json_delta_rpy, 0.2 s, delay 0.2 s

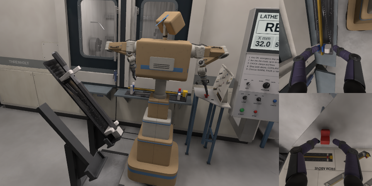R 236 -451 851, -1 -34 -94, 100 -3 0, 41, tips 0 -29 146, 0 28 147. L 354 301 896, 30 -18 -94, -95 0 -31, 39, tips 0 28 146, 0 -27 147. Base. Camera -1488 -84 1525, 90 16 -40, 20 -98 4

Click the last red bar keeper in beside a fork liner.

{"right": {"position": {"x": 0.8, "y": 0.0, "z": -1.4}, "grip": 0.27, "thumb": {"thumb_x": 0.0, "thumb_y": 5.4, "thumb_z": 0.6}, "index": {"index_x": 0.0, "index_y": -4.9, "index_z": -0.1}}}
